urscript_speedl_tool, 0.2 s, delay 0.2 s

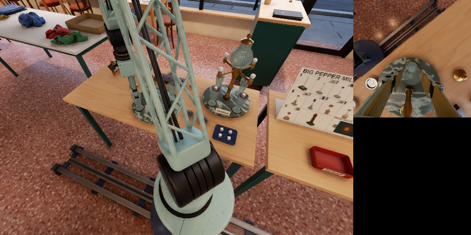R -243 590 649, 0 100 0, -37 0 93, 56. Base. Camera 727, 0 78 62, 100 0 0

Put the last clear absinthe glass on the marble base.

speedl(in_tool([0.000, 0.000, 0.000, 0.00, 0.00, 0.00]), a=5)
rq_move(153)
set_base([0.000, 0.000, 0.00])
